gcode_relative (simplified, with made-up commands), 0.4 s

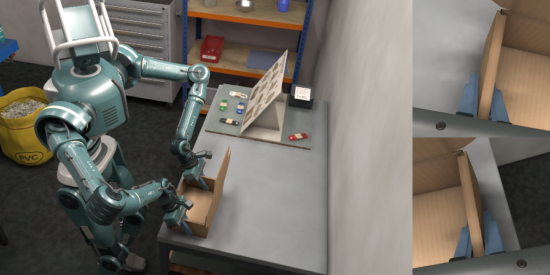R 448 -197 22, 52 -4 -85, -5 -100 2, 9. L 455 28 22, 53 -2 -85, -5 -100 -1, 9. Base. Camera 672 -1052 1174, -16 76 -63, 97 23 3

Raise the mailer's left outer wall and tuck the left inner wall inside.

T1 G91 G1 X1.3 Y2.5 Z8.3 A-0.1 B-0.3 C-0.1 S34.1
T2 G91 G1 X0.0 Y1.1 Z13.9 A0.1 B0.3 C-0.1 S34.2
M100 (base) 0.0 -0.3 -0.1
